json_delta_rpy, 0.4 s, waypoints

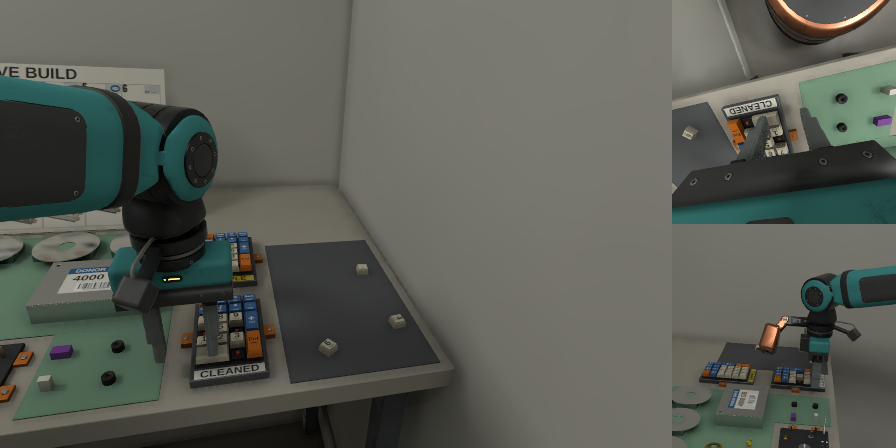R 458 140 36, 2 -1 -100, -77 64 -2, 44. Camera 255 -191 379, 74 51 -45, 60 -80 7

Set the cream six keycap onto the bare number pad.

{"arm": {"position": {"x": 0.1, "y": 0.6, "z": 8.2}, "rotation": {"roll": 0.7, "pitch": 0.8, "yaw": 0.1}}}
